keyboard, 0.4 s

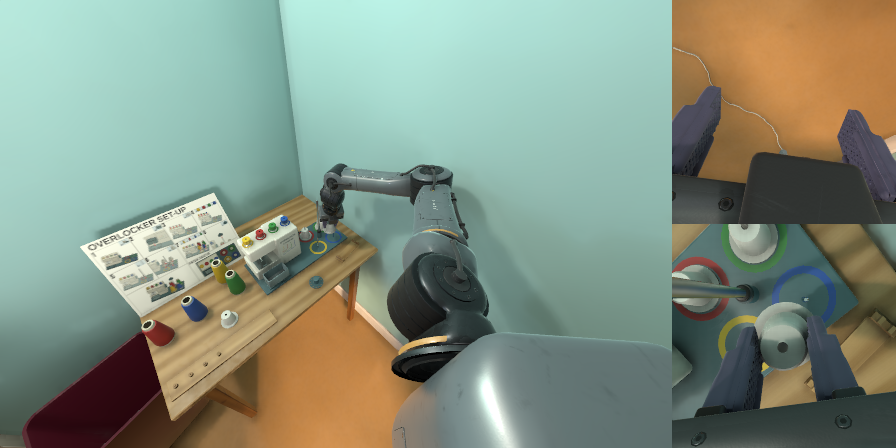R -27 667 697, -8 94 33, 97 0 23, 36. L -302 793 -54, 0 100 0, 7 0 100, 94. Base. Head -86 44. Camera 803, 0 69 72, 100 0 0

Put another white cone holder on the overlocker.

R> d14 f16 w27 x36
